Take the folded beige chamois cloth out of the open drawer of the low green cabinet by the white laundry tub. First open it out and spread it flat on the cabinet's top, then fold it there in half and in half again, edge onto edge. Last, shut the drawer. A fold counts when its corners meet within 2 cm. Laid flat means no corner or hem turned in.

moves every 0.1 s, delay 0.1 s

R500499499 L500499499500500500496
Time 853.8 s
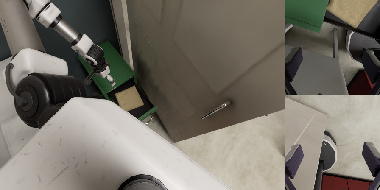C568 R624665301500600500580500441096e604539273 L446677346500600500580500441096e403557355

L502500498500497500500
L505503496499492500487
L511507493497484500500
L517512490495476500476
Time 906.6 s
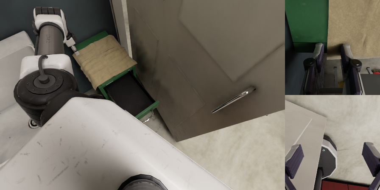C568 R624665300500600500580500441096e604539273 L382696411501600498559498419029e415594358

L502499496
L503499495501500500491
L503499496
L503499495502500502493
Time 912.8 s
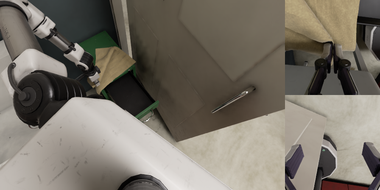C568 R624665301500600500580500441096e604539273 L428692348497600497566500425002e396567352

L494478518497501507500
L491470524495501509500
L488465530492501510500
L485465532491501510500
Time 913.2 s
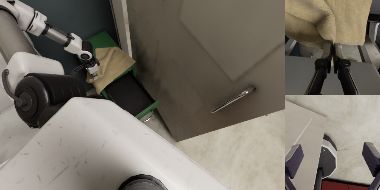C568 R624665301500600500580500441096e604540273 L425684357488599492565501424002e390566347

L482467537492502510500
L479471539493502510500
L477474540493501510500
L476477540493501509500
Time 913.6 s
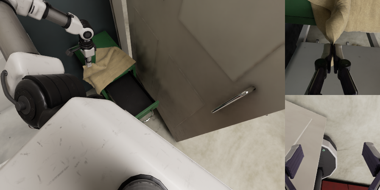C568 R624665301500600500580500441096e604540273 L418672371475595481563501423002e394559349

L477483542495502507500
L477489543497502505500
L478499544500503502500
L479508544503503500500
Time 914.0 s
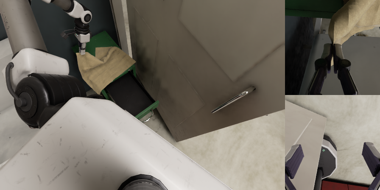C568 R624665301500600500580500441096e604539273 L408666389467591474562500422002e407553357

L479515543505503498500
L478519541507503497500
L477524538509503495500
L476528535510503494500
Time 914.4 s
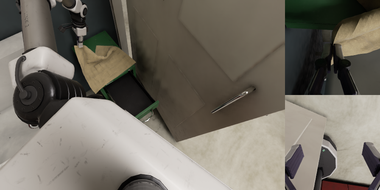C568 R624665300500600500580500441096e604539273 L400673406470593481559502419002e419561363

L475530531510503494500
L476528528510503494500
L481522521508503495500
L487514514506502496500
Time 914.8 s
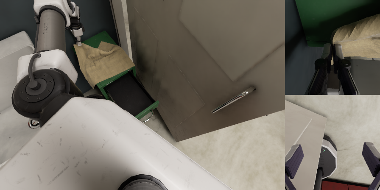C568 R624665300500600500580500441096e604539273 L391685419478597493556507418002e423580364

L494506506503501497500
hold
hold
hold
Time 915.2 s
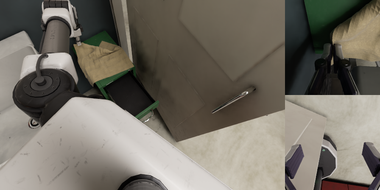C568 R624665300500600500580500441096e604539273 L389688422482598496555507417002e423591362

hold
hold
L500498496
hold
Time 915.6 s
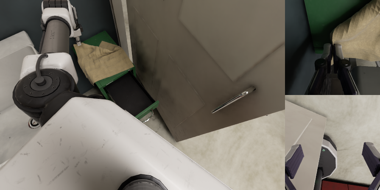C568 R624665300500600500580500441096e604539273 L389688422481598496555507417002e423590362

hold
hold
hold
hold
